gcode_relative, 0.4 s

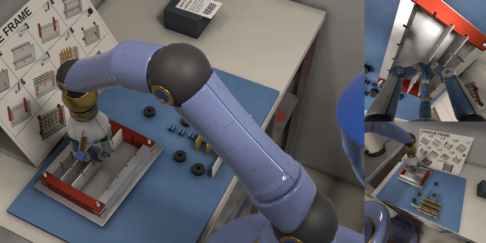R 554 -50 870, -4 1 -100, 100 -6 -4, 0, tips 0 -10 147, 6 4 146, -6 4 146. Base. Camera 6 505 1912, 31 -55 -78, -88 -48 -2

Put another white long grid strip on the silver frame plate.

G91 G1 X-0.2 Y0.1 Z-2.0
M100 (thumb) 0.0 -7.1 4.0
M100 (index) 9.5 5.9 7.6
M100 (middle) -8.4 5.6 6.2
